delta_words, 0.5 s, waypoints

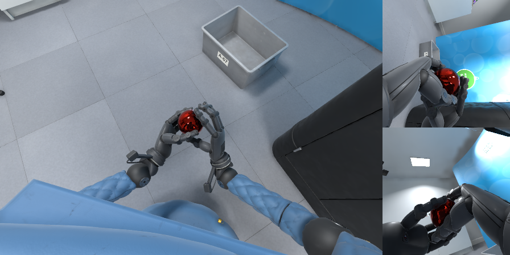R 2 531 215, -78 -9 61, 40 -83 39, 96, tips 17 -13 122, 29 103 124, 6 107 124, -18 107 121. L 1 530 217, 91 -34 24, 12 -36 -93, 70, tips 17 -7 123, 28 -94 125, 6 -94 124, -16 -88 121. Head 15 69. Camera 969, 0 93 36, 100 0 0

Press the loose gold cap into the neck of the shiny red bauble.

R left 5 away 4 tipaway 0 close 3t500504501i500497500m500494500r500495500 L right 0 close 15t503468495i498521500m500511499r499499500 E499500
